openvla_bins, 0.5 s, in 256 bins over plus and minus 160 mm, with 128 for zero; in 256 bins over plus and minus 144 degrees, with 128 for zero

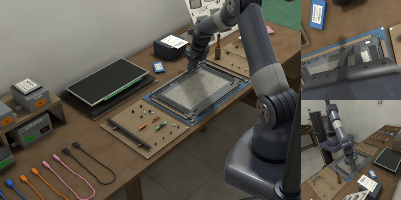R 185 -147 1789, -14 64 76, 75 -42 50, 21. Camera 1816, -7 -79 -60

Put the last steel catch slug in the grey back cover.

78 175 68 117 137 126 49
